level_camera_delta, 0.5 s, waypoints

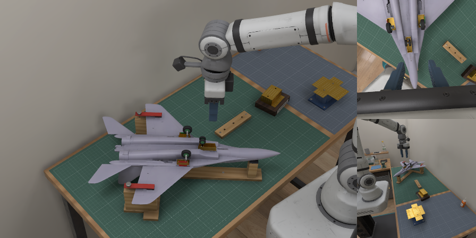R 87 885 896, 1 100 3, 5 -3 100, 44. Camera 1131, 0 72 70, 100 0 0

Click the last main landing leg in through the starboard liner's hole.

R528490488500499500516
